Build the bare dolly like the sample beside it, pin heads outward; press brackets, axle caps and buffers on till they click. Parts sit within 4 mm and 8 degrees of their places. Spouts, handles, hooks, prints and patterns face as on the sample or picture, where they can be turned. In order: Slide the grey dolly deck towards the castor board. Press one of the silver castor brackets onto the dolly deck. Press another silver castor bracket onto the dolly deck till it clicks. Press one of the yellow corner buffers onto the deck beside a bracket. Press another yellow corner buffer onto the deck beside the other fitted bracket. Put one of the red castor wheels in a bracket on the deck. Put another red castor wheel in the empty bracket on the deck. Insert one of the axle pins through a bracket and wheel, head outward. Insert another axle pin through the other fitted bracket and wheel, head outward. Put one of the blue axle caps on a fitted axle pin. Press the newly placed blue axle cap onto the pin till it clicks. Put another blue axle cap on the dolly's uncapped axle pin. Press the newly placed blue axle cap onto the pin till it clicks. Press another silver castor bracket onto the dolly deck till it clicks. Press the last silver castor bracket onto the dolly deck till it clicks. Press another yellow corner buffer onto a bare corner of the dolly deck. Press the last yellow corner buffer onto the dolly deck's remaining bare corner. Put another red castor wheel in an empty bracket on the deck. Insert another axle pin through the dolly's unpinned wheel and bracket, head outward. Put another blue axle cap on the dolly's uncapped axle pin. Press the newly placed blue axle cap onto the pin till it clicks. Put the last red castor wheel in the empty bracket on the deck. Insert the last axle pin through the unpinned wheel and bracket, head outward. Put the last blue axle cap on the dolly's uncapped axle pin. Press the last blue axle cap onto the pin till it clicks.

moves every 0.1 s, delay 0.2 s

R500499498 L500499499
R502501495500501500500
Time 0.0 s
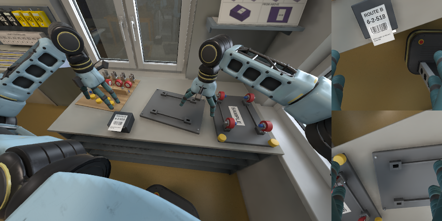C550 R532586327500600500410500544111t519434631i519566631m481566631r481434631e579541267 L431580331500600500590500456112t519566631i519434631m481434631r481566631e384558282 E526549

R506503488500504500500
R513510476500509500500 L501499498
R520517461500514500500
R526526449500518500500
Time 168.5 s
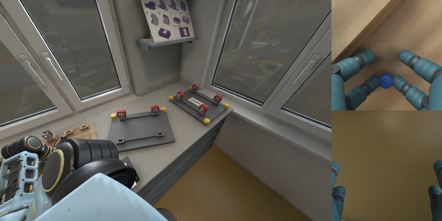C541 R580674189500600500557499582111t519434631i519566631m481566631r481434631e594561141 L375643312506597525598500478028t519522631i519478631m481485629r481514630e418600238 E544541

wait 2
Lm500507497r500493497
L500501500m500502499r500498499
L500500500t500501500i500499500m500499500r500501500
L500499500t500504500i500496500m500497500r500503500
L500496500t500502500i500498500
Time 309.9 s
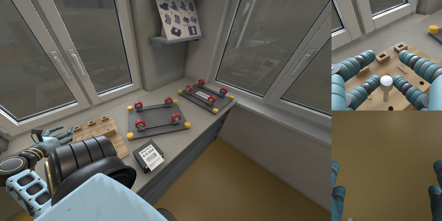C541 R580674189500600500557499582111t519434631i519566631m481566631r481434631e594561141 L374611335501529596599515494028t519522631i519478631m481485630r481515630e438617248 E544541

L554502503499530529500
L554503503501531528500
L554504503503531527500
L553505504504532526500
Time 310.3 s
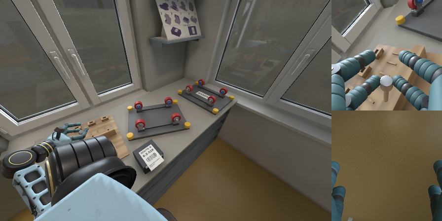C541 R580674189500600500557499582111t519434631i519566631m481566631r481434631e594561141 L393611336521537591580547463028t519522631i519478631m481485630r481515630e440616244 E544541

L553506504506532525500
L552507505508533524500
L552508505510533523500
L551508506511533522500
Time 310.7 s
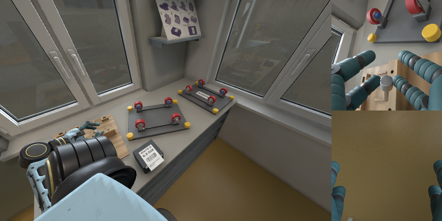C541 R580674189500600500557499582111t519434631i519566631m481566631r481434631e594561141 L413612337540543581543569442028t519522631i519478631m481485630r481515630e441616242 E544541

L551510506512534520500
L552511507514534519500
L553513506515534517500
L554514505516534516500e502506513
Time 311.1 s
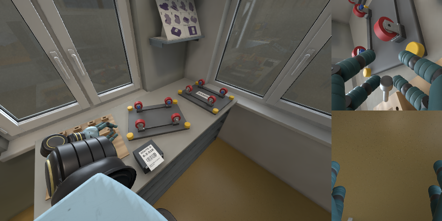C541 R580674189500600500557499582111t519434631i519566631m481566631r481434631e594561141 L431615339557547567498583444028t519522631i519478631m481485630r481515630e441616244 E544541

L552515503516532513500
L547516501515528511500
L537514499512521508500
L525510498508514505500
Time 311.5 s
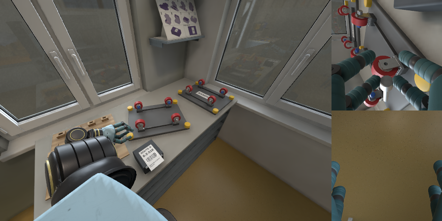C541 R580674189500600500557500582111t519434631i519566631m481566631r481434631e594561141 L450620340571549550462587468028t519522631i519478631m481485630r481515630e441618247 E544541

L513505498504507502500
L505502499
L501501500
hold
